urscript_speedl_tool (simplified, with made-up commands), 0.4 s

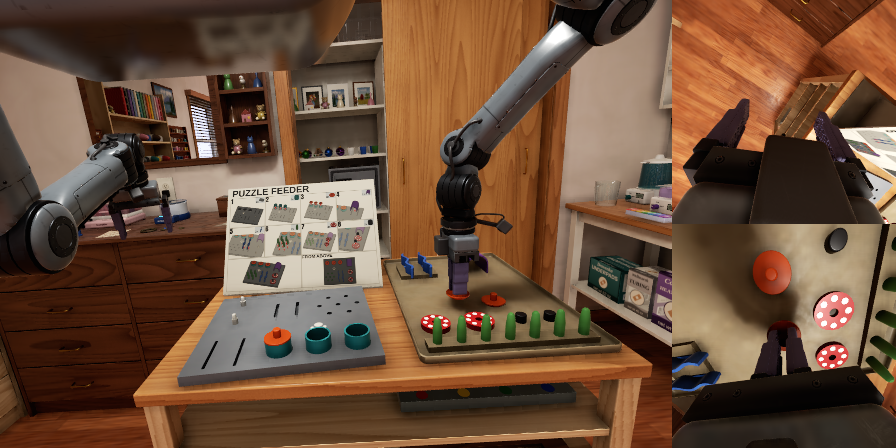R 239 311 648, 0 100 0, 0 0 -100, 12. L -498 167 803, -11 96 28, 93 -1 38, 94. Base. Camera 361, -2 23 97, 100 8 0

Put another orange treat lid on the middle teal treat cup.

right: speedl(in_tool([-0.145, 0.069, -0.085, 0.01, 0.00, -0.03]), a=5)
right: rq_move(235)
left: speedl(in_tool([0.000, 0.000, 0.000, 0.00, 0.00, 0.00]), a=5)
left: rq_move(0)
set_base([0.000, 0.000, 0.000])
